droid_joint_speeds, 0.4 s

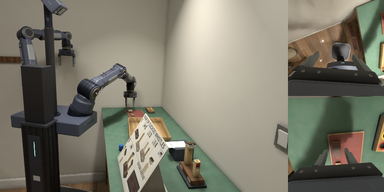R joints 11 70 1 40 -23 68 -31, 664 -307 75, 0 0 -100, 48 -88 0, 56. L joints -21 13 3 85 -19 90 25, 417 156 427, 0 0 -100, 0 -100 0, 110. Torso joints 581. Base. Camera -1294 -867 671, 95 21 -24, 23 -97 4

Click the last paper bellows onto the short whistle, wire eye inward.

[0.04, 0.11, 0.00, -0.03, 0.00, -0.11, -0.03, 0.49, 0.00, 0.00, 0.00, 0.00, 0.00, 0.00, 0.00, 0.00, 0.000, 0.000, 0.000, 0.000]
